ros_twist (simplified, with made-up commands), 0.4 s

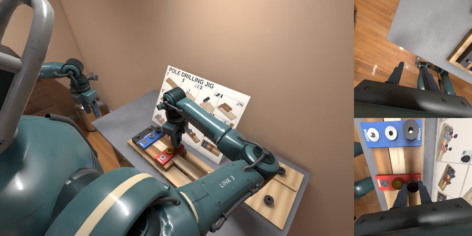R 428 -89 94, -1 -1 -100, 100 -7 -1, 27. L 364 305 143, -1 0 -100, 1 -100 0, 47. Base. Camera 35 -318 618, 65 37 -66, 48 -88 -2

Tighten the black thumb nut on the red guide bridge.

right_twist: {linear: {x: 0.000, y: 0.000, z: 0.000}, angular: {x: 0.01, y: 0.01, z: 0.13}}
right_gripper: {position: 0.042}
left_twist: {linear: {x: 0.000, y: 0.000, z: 0.000}, angular: {x: 0.00, y: 0.00, z: 0.00}}
left_gripper: {position: 0.047}
cmd_vel: {linear: {x: 0.000, y: 0.000}, angular: {z: 0.000}}
